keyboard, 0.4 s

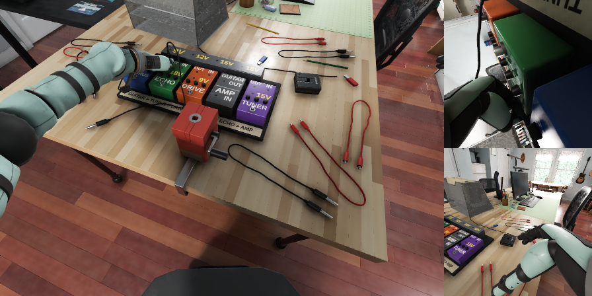R 365 201 258, -62 77 16, 25 0 97, 81, tips 13 -10 103, 18 89 104, 3 90 105. L -178 409 595, 2 51 86, -100 2 2, 0, tips 11 -41 90, 21 -22 77, 5 -38 53. Base. Head -1 44. Camera 473, 1 84 54, 100 -1 0

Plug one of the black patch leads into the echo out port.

L> f6 index 0 -1 3
